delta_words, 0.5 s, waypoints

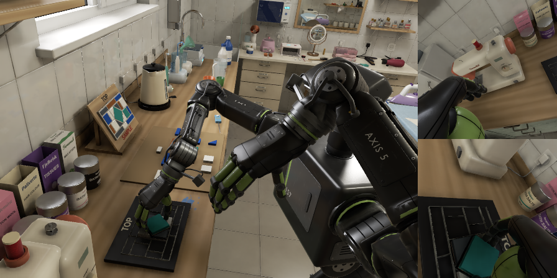R -109 683 712, 0 100 1, -78 1 -62, 54, tips 15 11 124, 24 80 125, 6 80 125, -10 42 56, -22 42 51. L 93 341 431, 0 100 0, 98 0 20, 96, tips 15 12 123, 21 -106 124, 4 -106 125, -13 -107 122, -28 -104 102. Base. Camera 725, 4 48 87, 100 -7 0

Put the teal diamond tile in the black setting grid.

R right 0 open 11t500495500i500506500m500507500r500498506l500498505 B500500500
